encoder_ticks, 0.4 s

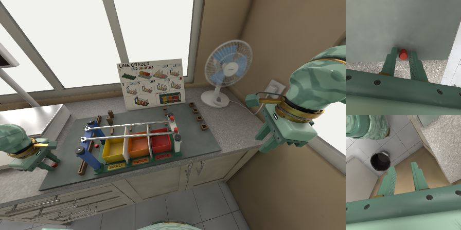R joints 97 65 -77 134 -122 124 125, 329 -255 234, 1 0 -100, 99 -14 1, 31. L joints 99 94 -120 104 105 -78 123, 315 533 29, 1 0 -100, -100 0 -1, 26. Torso joints 401. Base. Camera 127 4 532, 72 3 -69, 4 -100 0
3156,2783,1167,3572,658,3463,3472,31,3179,3120,684,3230,3243,1164,3452,26,401,0,0,2048

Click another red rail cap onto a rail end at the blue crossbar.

3155,2783,1167,3572,658,3463,3472,31,3185,3128,700,3240,3254,1136,3463,0,401,0,0,2048
